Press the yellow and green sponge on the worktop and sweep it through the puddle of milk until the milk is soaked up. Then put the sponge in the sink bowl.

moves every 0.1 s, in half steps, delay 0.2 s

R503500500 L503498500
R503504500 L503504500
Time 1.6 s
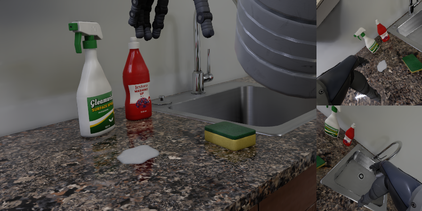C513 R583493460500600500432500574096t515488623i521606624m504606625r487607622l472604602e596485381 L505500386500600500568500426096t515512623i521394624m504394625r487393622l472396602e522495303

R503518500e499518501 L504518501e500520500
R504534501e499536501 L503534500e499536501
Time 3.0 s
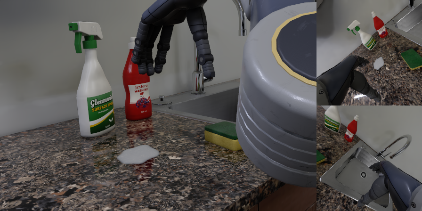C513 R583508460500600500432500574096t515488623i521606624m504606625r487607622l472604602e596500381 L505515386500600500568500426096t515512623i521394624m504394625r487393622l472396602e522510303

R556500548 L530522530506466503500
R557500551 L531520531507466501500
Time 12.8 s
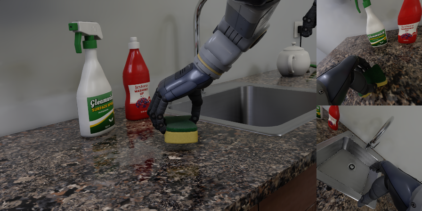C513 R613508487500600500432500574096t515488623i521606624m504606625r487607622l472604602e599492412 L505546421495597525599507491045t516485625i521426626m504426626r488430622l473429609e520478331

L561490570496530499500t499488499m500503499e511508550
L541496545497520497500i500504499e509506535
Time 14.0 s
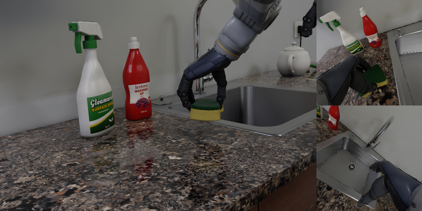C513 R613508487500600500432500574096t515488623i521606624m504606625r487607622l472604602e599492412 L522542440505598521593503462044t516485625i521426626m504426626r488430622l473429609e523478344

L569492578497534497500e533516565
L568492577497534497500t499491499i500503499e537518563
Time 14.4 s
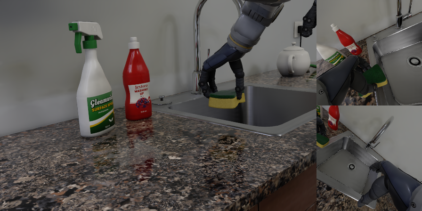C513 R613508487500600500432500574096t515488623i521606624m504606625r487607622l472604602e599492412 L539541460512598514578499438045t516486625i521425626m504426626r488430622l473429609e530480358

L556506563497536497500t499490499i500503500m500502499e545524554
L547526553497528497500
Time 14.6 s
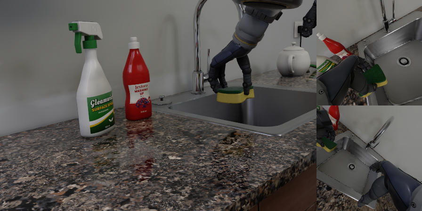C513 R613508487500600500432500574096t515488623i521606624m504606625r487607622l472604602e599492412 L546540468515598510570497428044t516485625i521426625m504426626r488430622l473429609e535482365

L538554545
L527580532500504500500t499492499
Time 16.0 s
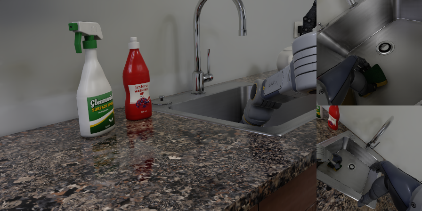C513 R613508487500600500432500574096t515488623i521606624m504606625r487607622l472604602e599492412 L558595482518598505557494418043t516485625i521426625m504426625r488430622l472429609e562515383

hold
Lt499491499
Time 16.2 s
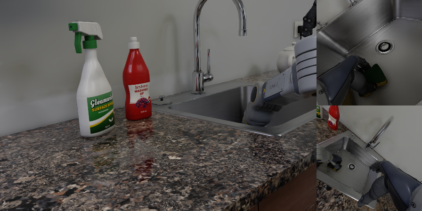C513 R613508487500600500432500574096t515488623i521606624m504606625r487607622l472604602e599492412 L558596482518598505557494418043t516484625i521426625m504426625r488430622l472429609e564516383

Lt499492499l500501500
Lt499494499i500502499
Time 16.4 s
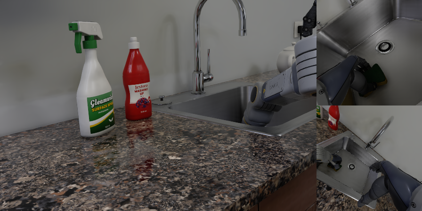C513 R613508487500600500432500574096t515488623i521606624m504606625r487607622l472604602e599492412 L558596482518598505557494418040t516482625i521427626m504427625r488430622l472429609e564516383

L503498494m500501499
Lt499495500m500501500
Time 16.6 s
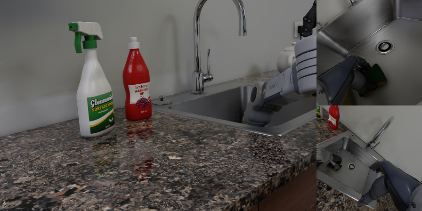C513 R613508487500600500432500574096t515488623i521606624m504606625r487607622l472604602e599492412 L558596482518598505557494418040t516482625i521427626m504427625r488430622l472430609e564516383

Lt499494499i500502500
hold
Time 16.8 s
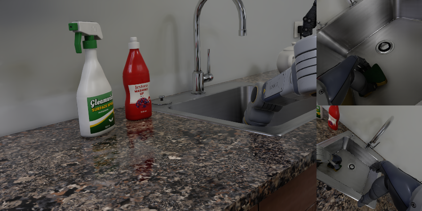C513 R613508487500600500432500574096t515488623i521606624m504606625r487607622l472604602e599492412 L558596482518598505557494418042t516484625i521427625m504427625r488430622l472430609e563516383

Li500502500
Lt499494499i500502500
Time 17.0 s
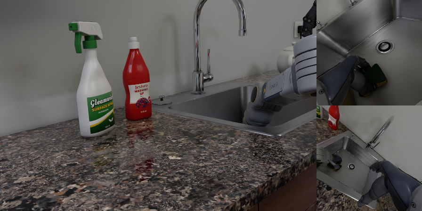C513 R613508487500600500432500574096t515488623i521606624m504606625r487607622l472604602e599492412 L558596482518598505557494418043t516485625i521426625m504426626r488430622l472430609e563516383

L501496496t499500501i500495501m500495500r500495501l500494501
Lt499512501i500483501m500483500r500480501l500482499
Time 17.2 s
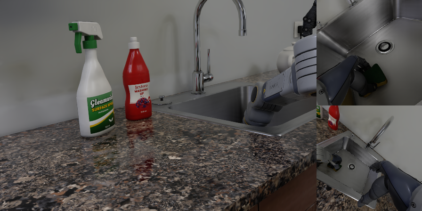C513 R613508487500600500432500574096t515488623i521606624m504606625r487607622l472604602e599492412 L558596482518598505557494418044t516485625i521426625m504426626r488430622l472430609e563516383

L501494496t499519500i500477500m500476500r500474499l499474496
L501494496t499518499i500481499m500480499r500478498l500480496
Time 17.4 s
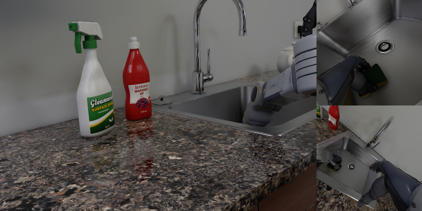C513 R613508487500600500432500574096t515488623i521606624m504606625r487607622l472604602e599492412 L558595482518598505557494418050t516488625i521422626m504422626r488426623l472426610e563516383

L501492496r500487498l501490497
L501486496t500504499l501495498
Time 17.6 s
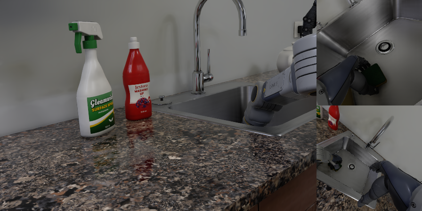C513 R613508487500600500432500574096t515488623i521606624m504606625r487607622l472604602e599492412 L558595482518598505557494418079t515500626i521406626m504406626r488408623l472407608e563516383

L501462496
L500438497t500499500
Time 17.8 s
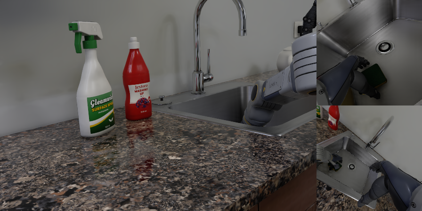C513 R613508487500600500432500574096t515488623i521606624m504606625r487607622l472604602e599492412 L558594482518598505557494418092t515507624i521400626m504400625r487400622l472403606e562516383

L500420497
L500414497e470452495
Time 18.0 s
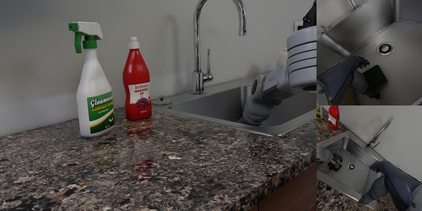C513 R613508487500600500432500574096t515488623i521606624m504606625r487607622l472604602e599492412 L558590482518598505557494418092t515507624i521400626m504399625r488399621l473401605e560514382

L497408497e474448496
L497406495e475450491
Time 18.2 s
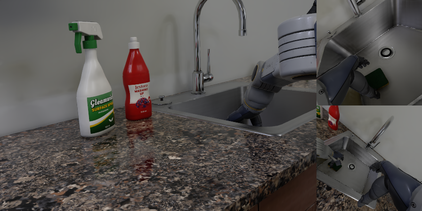C513 R613508487500600500432500574096t515488623i521606624m504606625r487607622l472604602e599492412 L558581482518598506557494418092t515507624i521400626m504399625r488399621l473401605e556509381

L498404490e475450489
L501404484e475452486
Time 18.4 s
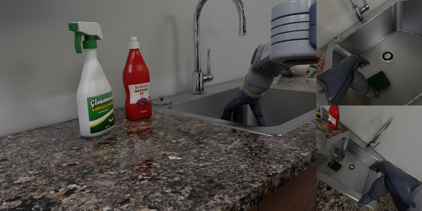C513 R613508487500600500432500574096t515488623i521606624m504606625r487607622l472604602e599492412 L558571482518598506557494418092t515506624i521400626m504399625r488399621l473401605e552503380

L499406480e474452484
L497406479e479452481
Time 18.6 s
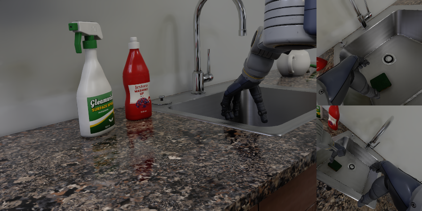C513 R613508487500600500432500574096t515488623i521606624m504606625r487607622l472604602e599492412 L557560481518598506557495418092t515506624i521400626m504399625r488399621l473401605e549497379

L497406479e485454487
L499412480e489460488
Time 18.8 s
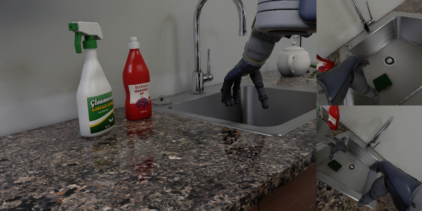C513 R613508487500600500432500574096t515488623i521606624m504606625r487607622l472604602e599492412 L557550479518598506557494418092t515506624i521400626m504399625r488399621l473401605e546492377

L501446487e495478493
L503482494e501494501
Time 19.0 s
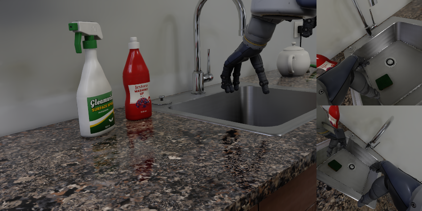C513 R613508487500600500432500574096t515488623i521606624m504606625r487607622l472604602e599492412 L557540477518598506557494418092t515506624i521400626m504399625r488399621l473401605e544486375

hold
hold
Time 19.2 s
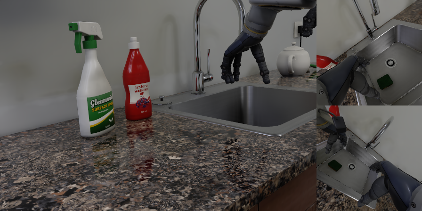C513 R613508487500600500432500574096t515488623i521606624m504606625r487607622l472604602e599492412 L557535476518598505557494418092t515506624i521400626m504399625r488399621l473401605e543483374

hold
hold
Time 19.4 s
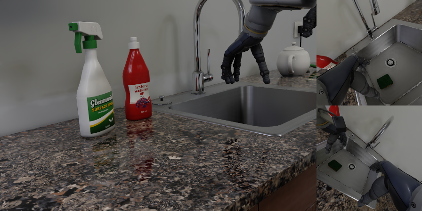C513 R613508487500600500432500574096t515488623i521606624m504606625r487607622l472604602e599492412 L557535476518598505557494418092t515506624i521400626m504399625r488399621l473401605e543483374

hold
hold
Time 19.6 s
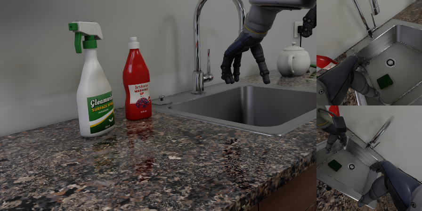C513 R613508487500600500432500574096t515488623i521606624m504606625r487607622l472604602e599492412 L557535476518598505557494418092t515506624i521400626m504399625r488399621l473401605e543483374

hold
hold
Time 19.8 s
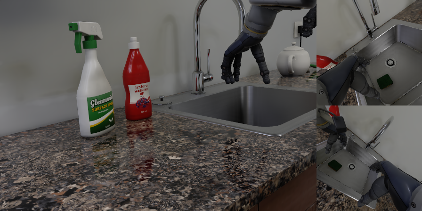C513 R613508487500600500432500574096t515488623i521606624m504606625r487607622l472604602e599492412 L557535476518598505557494418092t515506624i521400626m504399625r488399621l473401605e543483374

hold
hold
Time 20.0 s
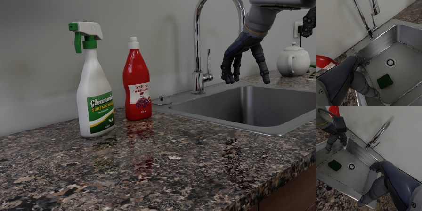C513 R613508487500600500432500574096t515488623i521606624m504606625r487607622l472604602e599492412 L557535476518598505557494418092t515506624i521400626m504399625r488399621l473401605e543483374

hold
hold
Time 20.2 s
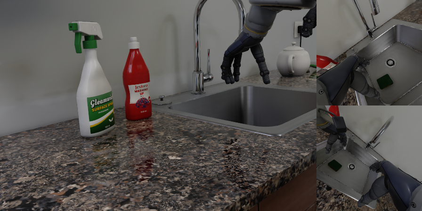C513 R613508487500600500432500574096t515488623i521606624m504606625r487607622l472604602e599492412 L557535476518598505557494418092t515506624i521400626m504399625r488399621l473401605e543483374

hold
hold
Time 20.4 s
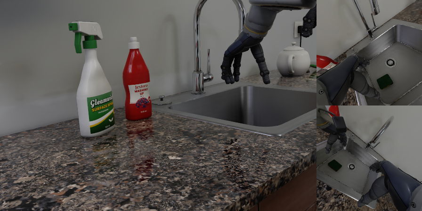C513 R613508487500600500432500574096t515488623i521606624m504606625r487607622l472604602e599492412 L557535476518598505557494418092t515506624i521400626m504399625r488399621l473401605e543483374

hold
hold
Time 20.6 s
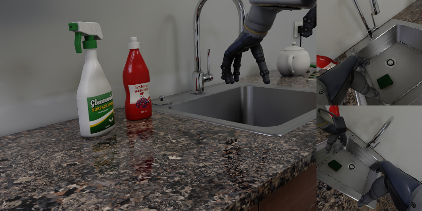C513 R613508487500600500432500574096t515488623i521606624m504606625r487607622l472604602e599492412 L557535476518598505557494418092t515506624i521400626m504399625r488399621l473401605e543483374

hold
hold
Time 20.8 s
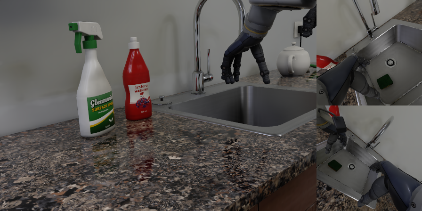C513 R613508487500600500432500574096t515488623i521606624m504606625r487607622l472604602e599492412 L557535476518598505557494418092t515506624i521400626m504399625r488399621l473401605e543483374

done
